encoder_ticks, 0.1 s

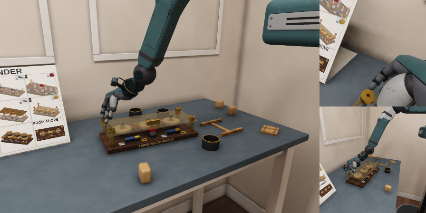R joints -32 81 76 -23 38, 614 387 84, 2 45 -89, 100 5 4, 19, tips 16 23 124, 15 70 126, 6 43 74. Torso joints 907. Base. Camera -186 591 385, 84 -45 -31, -48 -88 1
1682,2967,2908,1787,2478,19,16,23,124,15,70,126,6,43,74,907,0,0,2048

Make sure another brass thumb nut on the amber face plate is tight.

1679,2964,2903,1797,2385,18,15,24,124,15,70,126,6,43,73,907,0,0,2048
